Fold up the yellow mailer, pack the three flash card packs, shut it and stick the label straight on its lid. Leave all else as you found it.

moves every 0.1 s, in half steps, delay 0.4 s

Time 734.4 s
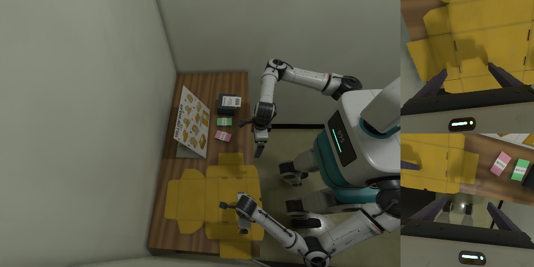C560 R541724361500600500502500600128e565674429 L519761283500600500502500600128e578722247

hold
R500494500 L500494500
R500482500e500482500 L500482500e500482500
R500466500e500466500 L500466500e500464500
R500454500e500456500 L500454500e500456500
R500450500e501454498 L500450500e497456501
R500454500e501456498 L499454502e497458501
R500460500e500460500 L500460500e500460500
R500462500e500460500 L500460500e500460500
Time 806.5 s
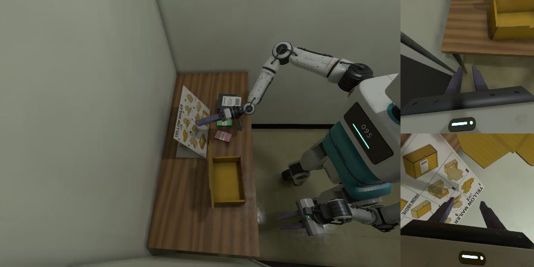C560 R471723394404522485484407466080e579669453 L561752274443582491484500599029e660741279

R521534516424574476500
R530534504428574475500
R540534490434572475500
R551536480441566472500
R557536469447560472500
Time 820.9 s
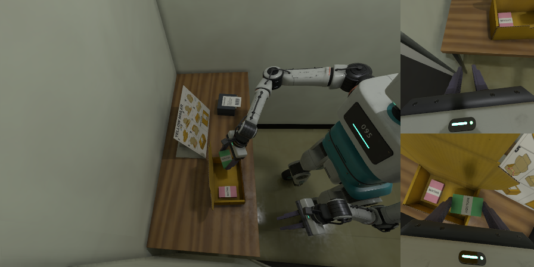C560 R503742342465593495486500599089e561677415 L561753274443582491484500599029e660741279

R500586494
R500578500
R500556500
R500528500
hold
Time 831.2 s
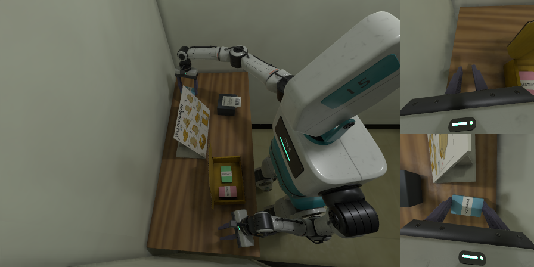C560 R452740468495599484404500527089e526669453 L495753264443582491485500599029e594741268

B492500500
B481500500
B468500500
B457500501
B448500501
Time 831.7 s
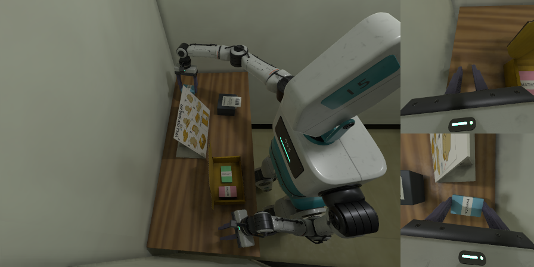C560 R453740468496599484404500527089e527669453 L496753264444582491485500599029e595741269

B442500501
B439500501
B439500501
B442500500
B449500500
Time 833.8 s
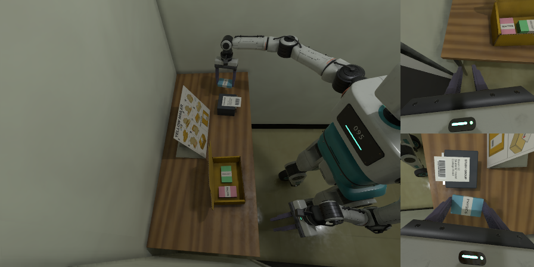C560 R510740467493599485406499535089e589669465 L546751272441580492487500599029e647741276

R493502391498528499500e480500489 L412486488499508510500
R495502393498528499500e477498486 L412486488499506510500
R495500393498528499500e470502480 L414484488499506510500
R495502393498528499500e465508474 L420486490499508510500
R495502391500528500500e460506469 L450492493
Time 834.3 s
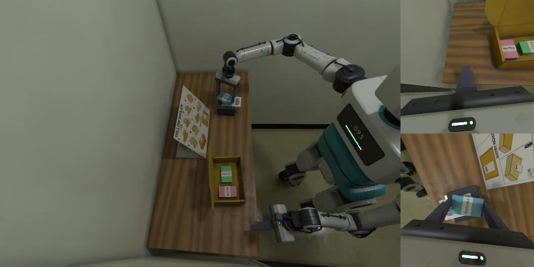C560 R509741440490599487418499557089e588670464 L525748269435576496493500600000e629738272

R495500391500528500500 L484496498499502504500
R495498393498528499500
R495500393498528499500
R495502393498528499500
R495502393500528500500e449504435
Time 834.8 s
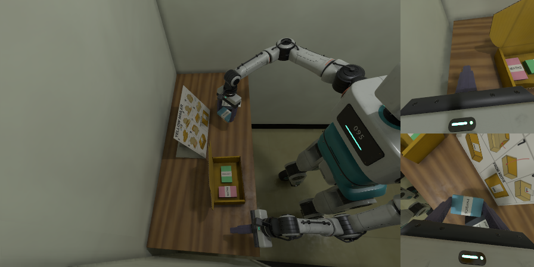C560 R507741407486599490438499578089e578671457 L506745267430571499498500600000e619734270

R495502393500528500500e450502429
R495500393499528502500e452504421
R494500395499528502500e458506417
R495500393498528501500e461502411
R495502393498528499500
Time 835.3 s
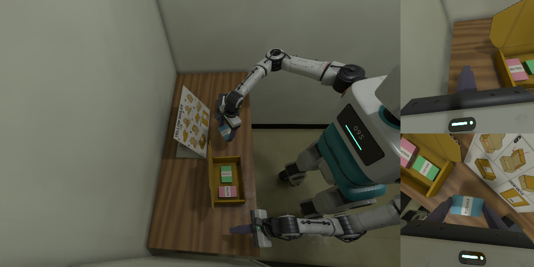C560 R506742380485599493458500591089e564673439 L506745267429571499498500600000e619735270

R494502395500528500500
R496510404499526502500
R496522418499522502500
R498552450498512501500
R499576479498504501500
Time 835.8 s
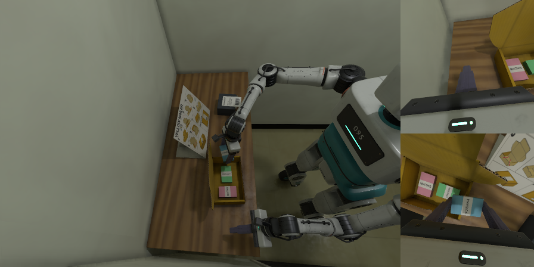C560 R504742351484599497485500599089e554674414 L506745267429571499498500600000e619735270

R499574498
R500554500e504520493
R500528500
hold
R501500502
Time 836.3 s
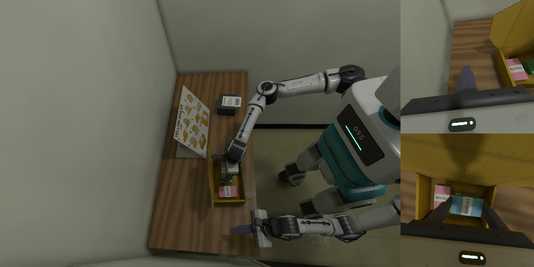C560 R503755336483599499498500600089e554682400 L506745267429571499499500600000e619735270

hold
R499500502
hold
R498500501
L498500499
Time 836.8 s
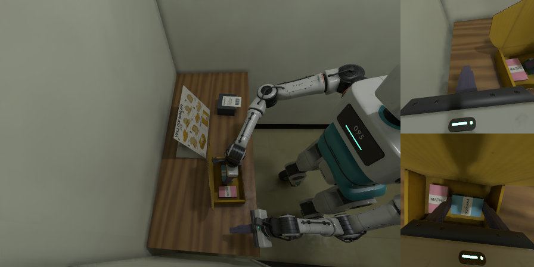C560 R504760336482598499498501600089e554683400 L506745267429571499499500600000e619735270

hold
hold
hold
R498500499500500500512
hold
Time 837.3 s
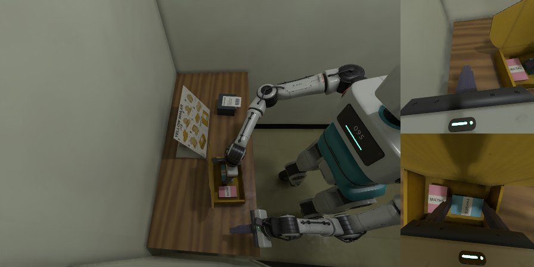C560 R503760336483598499498500600089e554683400 L506745267429571499499500600000e619734270

R500500500
hold
hold
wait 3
R500478500
R500434500
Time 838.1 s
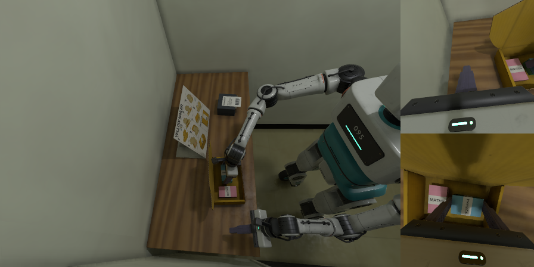C560 R503760336483598499498500600101e554683400 L506745267429571499499500600000e619734270

R498404499502500501460
R497396497501500502460
R496398493501500504460e493444502
R490396489500500508460
R488396489499500510460 L500498500
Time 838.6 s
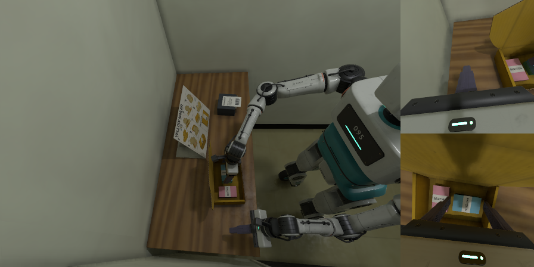C560 R503745336482598500498500600101e553677401 L506745267429571499499500600000e619734270

R489398487499500510460
R489398487499500510460
R489398487499500510460
R482404489502500509460e506444479
R473416491502500509478
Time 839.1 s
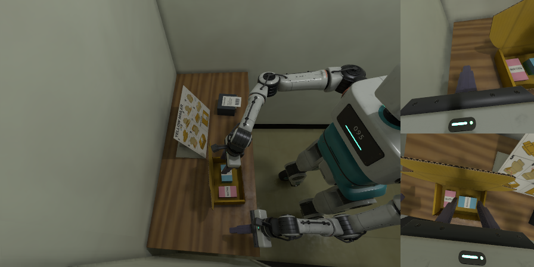C560 R500719333474597499498500600061e552663401 L506745267429571499499500600000e619735270

R451440491500500506500
R423472494
R428494498499500502500
R463502499
R489500501
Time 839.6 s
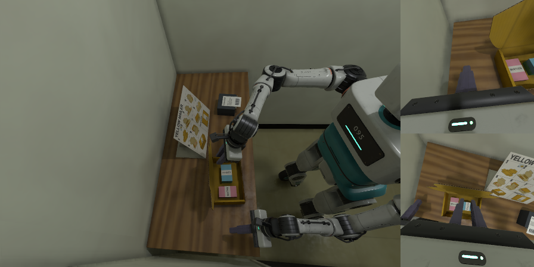C560 R493696331467594499498500600021e553651393 L506745267429571499498500600000e619735270

hold
hold
hold
hold
hold
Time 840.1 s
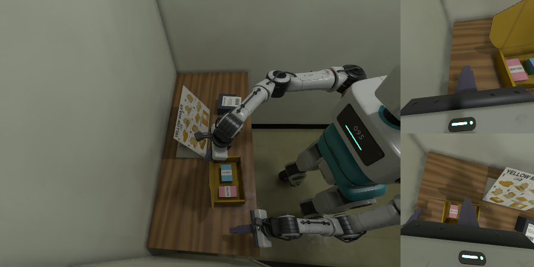C560 R484695330466594499498500600000e554650386 L506745267429571499499500600000e619735270

hold
R501500498
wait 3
R502512499
R504524499
R506524502
R512518501
R522524502
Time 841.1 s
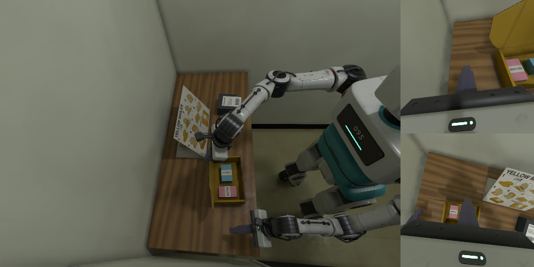C560 R484695330466594499498500600000e554650387 L506745267429571499499500600000e619735270

R529532501
R535546501
R539560502e496524532
R539572502
R532568502
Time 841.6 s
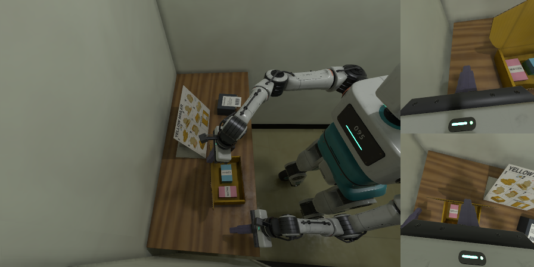C560 R489698330464593499498500600000e553653392 L506744267429571499499500600000e619734270

R527562501
R516560502 L494496500499500502540
R498558501 L463480501500502506540
R485552500 L432462501501506513540
R479542501 L419454500500508516540
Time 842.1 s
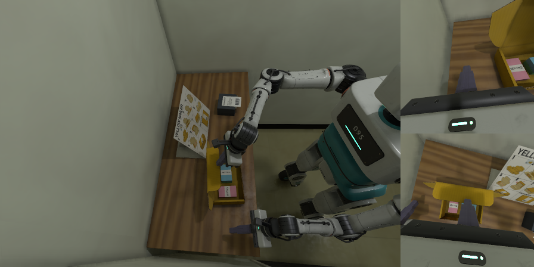C560 R498710330465594499498500600000e552660399 L506745267429571499499500600000e619735270

R477534500 L417454501500506516540
R485522500 L416462507501504513540
R498506501 L415474515501504511523
R526472503 L415486524
R552440507499500502500e499466527 L421496527
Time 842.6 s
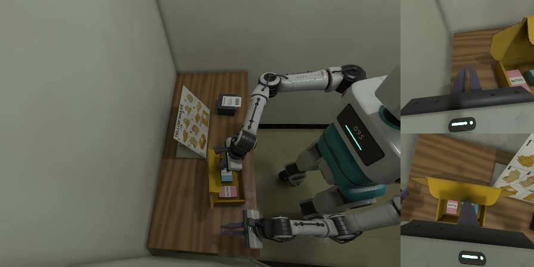C560 R496723330466594499498500600000e552666398 L492736267423564502503500600034e608729268

R559434528499500512500 L453498521
R552446555501502521500 L486500507
R535466573499502527500
R520488584499500527500
R503512594500500525500
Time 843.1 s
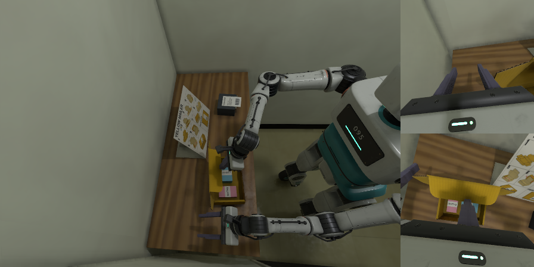C560 R502716331464593499498500600000e552661405 L470732272419559505505499600064e594718271

R491526599502500525500e537518598
R487530598502500525500e543516596
R485530591500502525540
R480526571493508519540
R475518547486514515540
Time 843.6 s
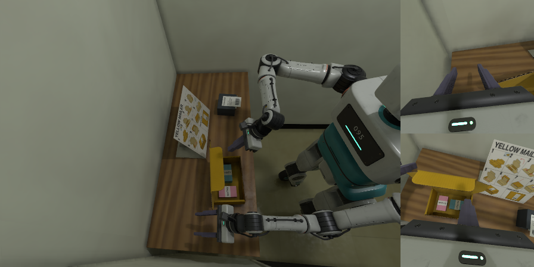C560 R508713356440580498498500600000e559663431 L469732272419559504505500600064e594718271

R478514527481518510540
R481510518476522506540
R480508513474524506538
R479508511474524506500
R477508509474526506500
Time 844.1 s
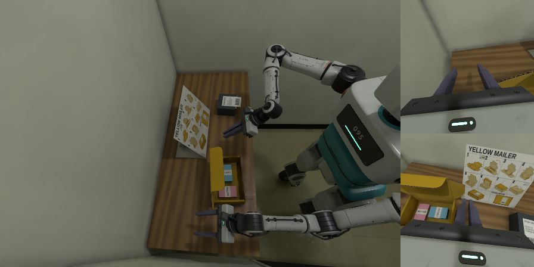C560 R503719372427569498505508600029e569669447 L469732272419559504505500600064e594719271

R475508508474526506500e501512498
R475510508474524506500e502510501
R475510508472524505500
R475510508472524503500
R475506508474524506500
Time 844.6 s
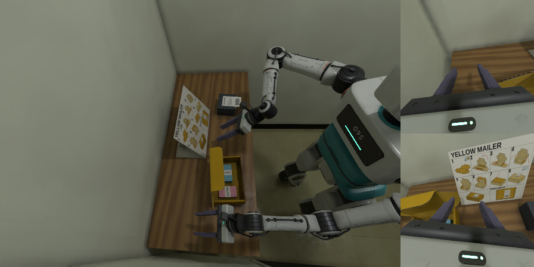C560 R497721376424564499526533591078e570674448 L469732272419559504505500600064e594718271

R476508506474522506500
R472506505474522506500
R460506502480520505500
R446506492485514502500
R427504479491506502500e470500457
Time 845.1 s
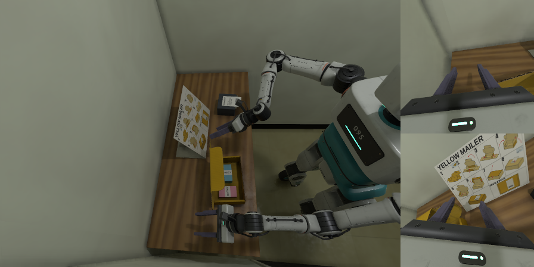C560 R490724378421561501543556571078e570678447 L469732272419559504505500600064e594718271

R413502467498502501500
R414498449
R429498440
R459496458
R488498484
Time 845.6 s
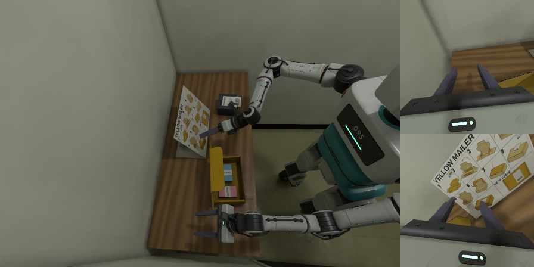C560 R475725376419559503550566555077e564681437 L469731272419559504505500600064e594718271

hold
hold
R517500492 L518500509
R535500484e502498507 L537500518
R545498485e504500509 L544498520
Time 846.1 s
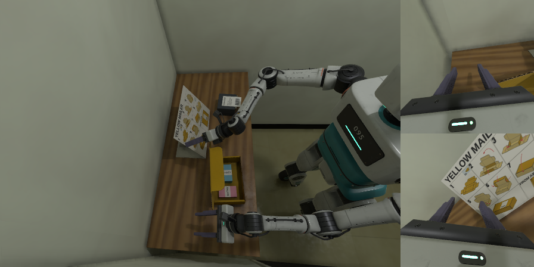C560 R462725366419559503550566555077e559682426 L469732272419559504505500600064e594718271

R546498483e503504505 L543500519
R545500470e499504496 L540500529
R542498459 L537500543
R534500449 L530500553
R524502455 L521502545
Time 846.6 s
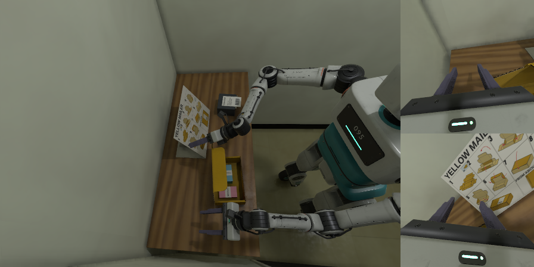C560 R471725364419559503550566556079e560682429 L478732274419559504505500600062e601724272

R516502455 L514504543
R511502459 L508502539
R517502475 L512506526
R525504492e499498498 L518512511
R531504500 L521514506
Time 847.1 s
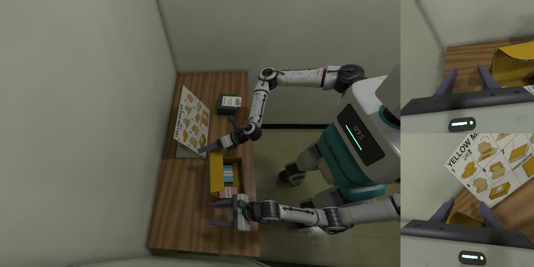C560 R479725353419559502550566556078e558684423 L486731285419559505505499600064e606728278

R535504499 L524518504
R540508498 L524522502
R542512496 L526524503
R544516497 L526526503
R546518497e505510505 L526530503
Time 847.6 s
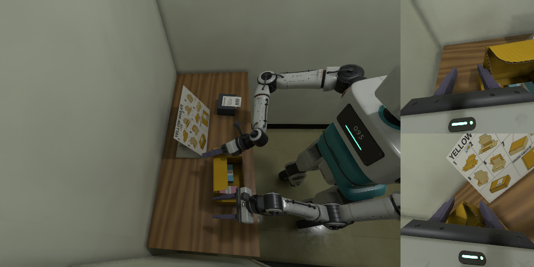C560 R485726351419558503550566556078e558685422 L490734289419559504505499600063e610731280

R546524497e505510503 L525534500
R544528499e506514502 L522532493498500499460
R542532498 L516526469499500498460
R538532497 L505514450502502494460
R532530498 L484486465506502483500
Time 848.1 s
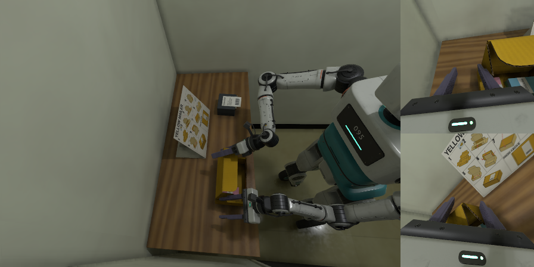C560 R498729351418558503549567556078e560688424 L498741289419559504505499600064e619735280

R521530499 L466460495509502471460
R515530500 L460452521509504467472
R515530500 L465460539509506467500
R510524501 L477478566508512471500
R503510503 L486492594507518475500
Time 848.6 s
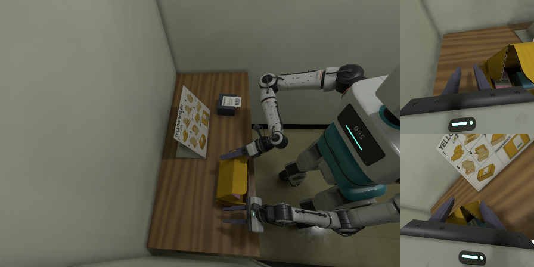C560 R505733350418557502549568555080e561691424 L497742282425565507506496600024e611731275

R503508503 L491502605506518477500
L493504608508518477500
R502506501 L492504610508520477500
L492502601507518479500e457434530
L497502561503510488500e474458512
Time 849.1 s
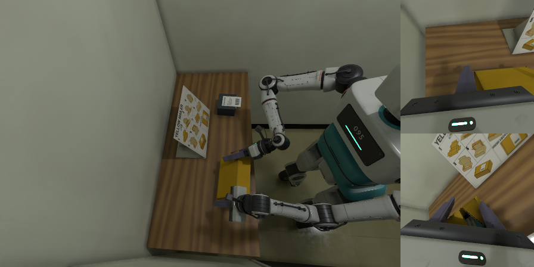C560 R508737350419559502550567555078e562693423 L490735299447583519514486598000e590715282

hold
L498500499502500501500
hold
hold
L501500498
